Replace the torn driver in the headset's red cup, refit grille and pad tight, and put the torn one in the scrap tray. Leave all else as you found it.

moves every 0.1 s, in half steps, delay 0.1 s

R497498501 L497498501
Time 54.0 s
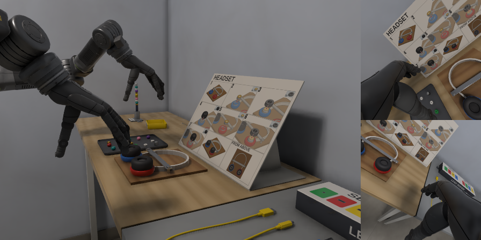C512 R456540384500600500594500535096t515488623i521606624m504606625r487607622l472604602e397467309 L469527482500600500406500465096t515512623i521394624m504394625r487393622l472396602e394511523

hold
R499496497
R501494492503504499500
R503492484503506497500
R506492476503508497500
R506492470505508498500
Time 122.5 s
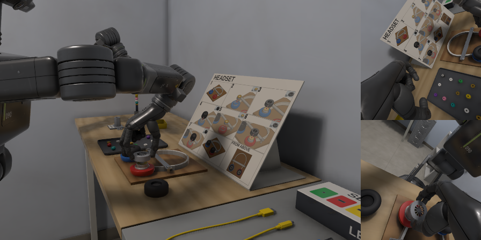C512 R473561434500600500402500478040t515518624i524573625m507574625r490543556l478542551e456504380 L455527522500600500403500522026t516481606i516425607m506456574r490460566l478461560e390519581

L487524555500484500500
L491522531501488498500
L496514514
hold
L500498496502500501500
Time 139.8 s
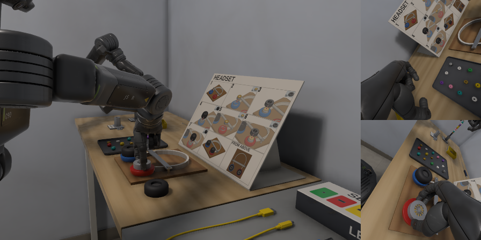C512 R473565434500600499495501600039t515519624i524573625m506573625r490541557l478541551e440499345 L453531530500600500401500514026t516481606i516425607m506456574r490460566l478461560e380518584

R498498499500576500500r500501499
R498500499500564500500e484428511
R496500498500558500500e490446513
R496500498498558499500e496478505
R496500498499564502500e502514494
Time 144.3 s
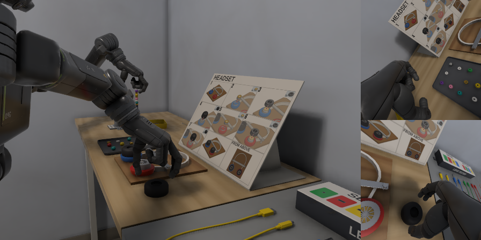C512 R484565410500600500600500490066t515506625i524587626m506587626r490540566l478539560e435494340 L453531530500600500401500514026t516481606i516425607m506456574r490460566l478461560e381519584

R502540496i500497500m500495500e510516507
R499522497t500504500i500496500m500495500e505506504 Le497496501
Rt500504500i500496500m500495500
R498496499t500504500i500496500m500494500
Rt500499500i500495500m500500499
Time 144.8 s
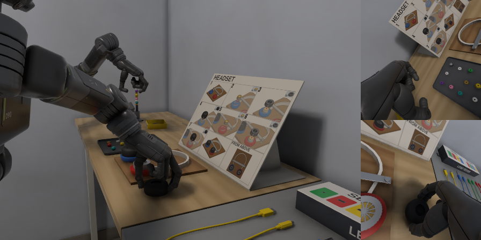C512 R484571410500600500600500490056t515510625i524581626m506581626r490540566l478539560e436496341 L453531530500600500401500514026t516481606i516425607m506456574r490460566l478461560e380518584

Ri500495500
Ri500494500
R498494499500496500500t502524497i499490498m500488498r500500499l501500499
R496472505500482500500t504548487i498480496m500477494r500500497l501500497
R490448513500464500500t507562473i497471491m499470489
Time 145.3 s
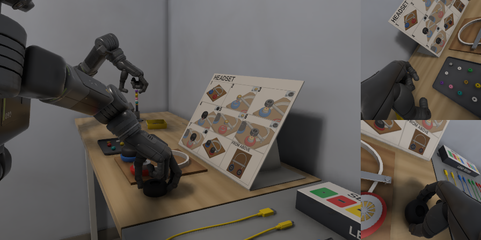C512 R484568411500600500600500498051t515512624i524578626m506579625r490540564l479539558e435496340 L453531530500600500401500514026t516481606i516425607m506456574r490460566l478461560e380518584

R477432542500446500500t507560474i497470491r500500497
R463436571500438500500t507560472i496467490m499468488r500500497l500500498e493464506
R456452592500434500500r500500497l501500498
R455472594500434500500r500500497l501501498
R462498577502440501500r500500497l500501498
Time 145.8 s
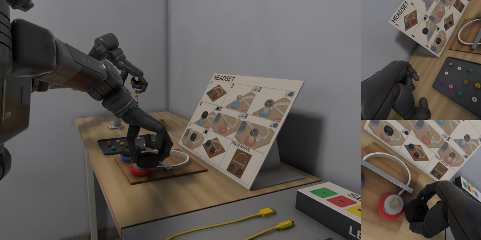C512 R477557427500600499590500543050t515512625i525578626m506578625r491540561l479540555e435489342 L453531530500600500401500514026t516481606i516425607m506456574r490460566l478461560e380518584

R472512553502450501500
R484514526502470501500m499468487r500501497l500500498
hold
Rl500501498
hold
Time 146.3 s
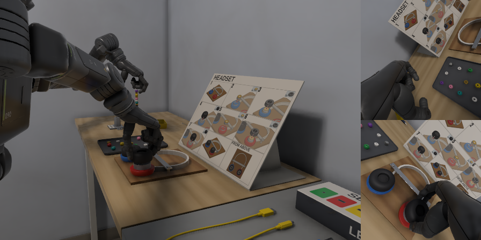C512 R473559434500600500577500563050t515512625i525578625m506578625r491541557l479541552e437490344 L453531530500600500401500514026t516481606i516425607m506456574r490460566l478461560e380518584

Rr499501499
R499504497
R499516497
R499524497r500502499l500500499e505504504
R498524499e507506505
R498522499
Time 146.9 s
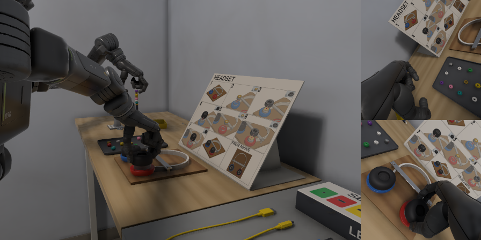C512 R473562434500600500577500563050t515512625i525578625m506578625r490542556l478542551e438491344 L453531530500600500401500514026t516481606i516425607m506456574r490460566l478461560e381519584

R498518499
R498518499
R498522499
R500528500
R500532500
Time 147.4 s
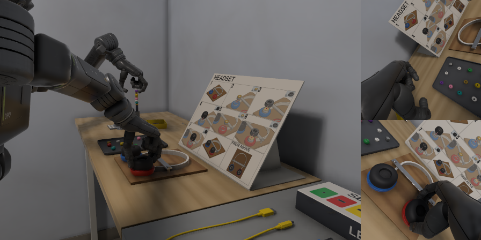C512 R473565435501600500578499563050t514512624i524577625m506578624r490543556l478541551e439493345 L453531530500600500401500514026t516481606i516425607m506456574r490460566l478461560e381519584

R499534497
R499536497
R497536497
hold
Rm499472490
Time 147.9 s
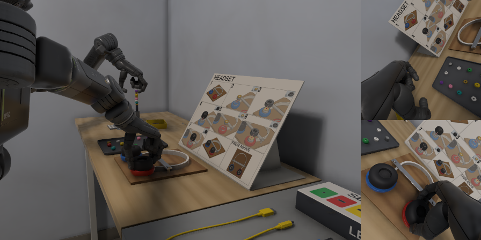C512 R474566435502600501578498563050t513509624i524574625m506575623r490543556l478541551e439494345 L452531530500600500401500514026t516481606i516425607m506456574r490460566l478461560e381519584

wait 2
R497520492
R496506489
R495498491
R495492491
hold
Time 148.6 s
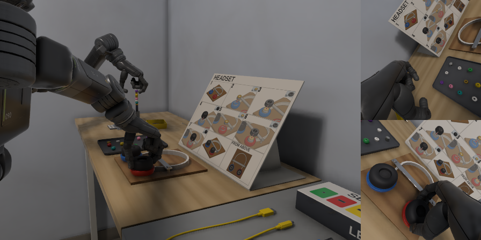C512 R473565435501600500577499563050t514510624i524576625m505576624r490543556l478541551e438494344 L453531530500600500401500514026t516481606i516425607m506456574r490460566l478461560e381519584

hold
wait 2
Rt507561473i496468489m500469488
Rt503534493i498483497m500483496
R496498494t500499500i500499500m500499500
R498500495i500501500m500501500
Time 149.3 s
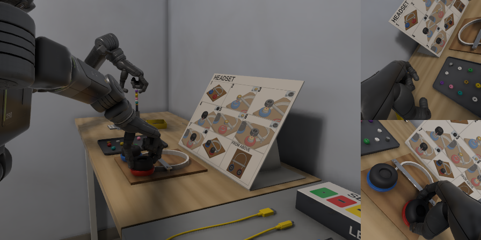C512 R473565435501600501577499564051t515511624i525577626m505577625r490543556l478541551e438494344 L453531530500600500401500514026t516481606i516425607m506456574r490460566l478461560e381519584

Rt500498500i500501500m500501500
R497500497t500498500i499501500m500501500
Rt500498500i499501500m500501500
R497498497t500494499i499506499m501507500r500498504l500499503
R499496497t500492500i499513499m501515500
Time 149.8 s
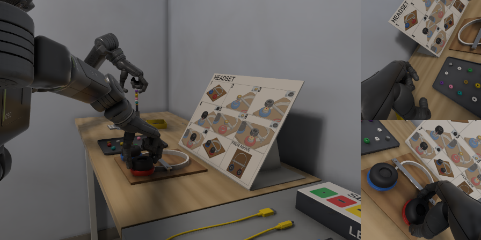C512 R473565434500600500577500563059t515508624i525581626m505582625r490543556l478541551e438494344 L453531530500600500401500514026t516481606i516425607m506456574r490460566l478461560e381519584

R499486497t500494500i499513499m502515500r500498507l501498506e498488499
R498472499t500498500i499506500m501507500l501499504e493476501
R494450498500498500500t500501500i500499500m500498500r500500503l500500502e486472496
R489434495m500495500r500500502l500500502e480468491
R479420489i500498500m500496500r500500502
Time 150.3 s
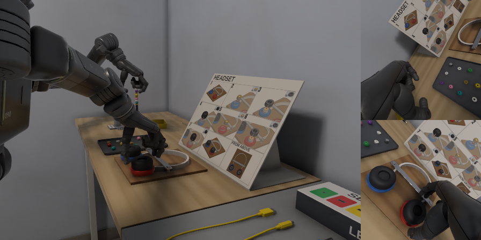C512 R472558434500600500577500564076t514502624i524592625m506594625r490541563l478540556e436488343 L453531530500600500401500514026t516481606i516425607m506456574r490460566l478461560e380518584

R461418483
R449430478t501501500r500500502l500500502
R449450478
R462470481l501500501
R481486489
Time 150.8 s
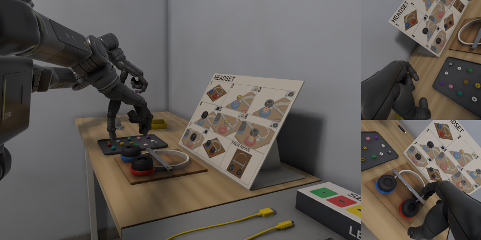C512 R463542430500600500577500564073t515503624i523591625m506591625r490541566l478539559e427484336 L453531530500600500401500514026t516481606i516425607m506456574r490460566l478461560e380518584

hold
hold
hold
hold
hold
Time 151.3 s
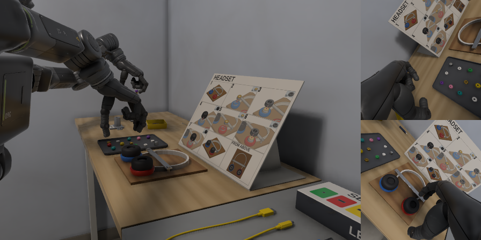C512 R462542429500600500577500564072t515503624i523591625m506591625r490541566l479539559e426484336 L453531530500600500401500514026t516481606i516425607m506456574r490460566l478461560e381518584

hold
hold
hold
hold
hold
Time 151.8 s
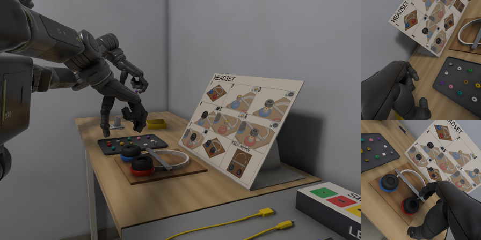C512 R462542429500600500577500564072t515503624i523591625m506591625r490541566l479539559e426484336 L453531530500600500401500514026t516481606i516425607m506456574r490460566l478461560e381518584

hold
hold
hold
hold
hold
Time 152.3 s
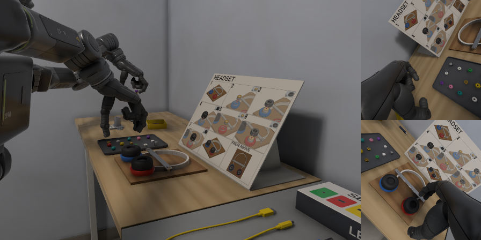C512 R462542429500600500577500564072t515503624i523591625m506591625r490541566l479539559e426484336 L453531530500600500401500514026t516481606i516425607m506456574r490460566l478461560e381518584

done
